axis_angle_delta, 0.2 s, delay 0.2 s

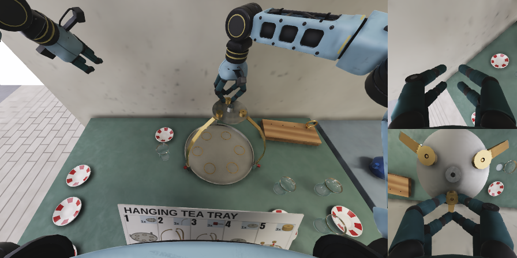R 541 -119 298, 0 0 -100, -10 100 0, 16, tips 18 -17 129, 19 16 130, -19 5 126, -19 -5 126. L 579 327 409, 64 0 -77, -54 -71 -45, 21, tips 19 18 131, 19 -18 131, -19 -18 131, -19 18 131. Base. Head 0 52. Camera 129 1 634, 61 0 -79, 0 -100 0

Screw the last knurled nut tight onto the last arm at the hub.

right position: 0.0 -0.2 0.1; rotation: 0.00 0.02 -1.00 6.9; gripper: 0.2; thumb: 0.0 2.4 -1.2; index: 0.0 -3.6 -2.2; middle: 0.0 -2.2 -1.6; ring: 0.0 2.3 -1.5
left position: 0.0 0.0 0.0; gripper: 2.1; thumb: 0.0 0.0 0.0; index: 0.0 -0.1 0.0; middle: 0.0 -0.1 0.0; ring: 0.0 0.0 0.0
base: 0.0 0.0 0.0
